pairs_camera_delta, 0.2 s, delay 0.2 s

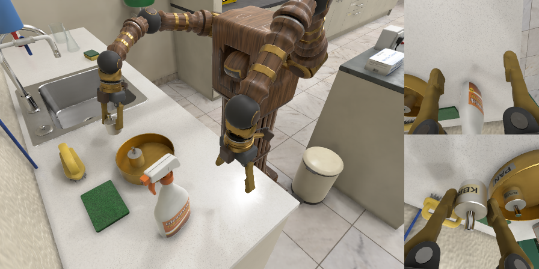R -319 -43 824, -13 88 45, 87 32 -38, 49. L 88 105 626, 2 73 68, 62 53 -58, 100. Camera 636, -2 -73 -68

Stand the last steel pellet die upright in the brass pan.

R: position x=+94 y=+11 z=-36 rotation rx=-0.3 ry=-2.7 rz=-2.5 grip=-10 | L: position x=+1 y=+0 z=+0 rotation rx=-0.1 ry=-0.1 rz=+0.1
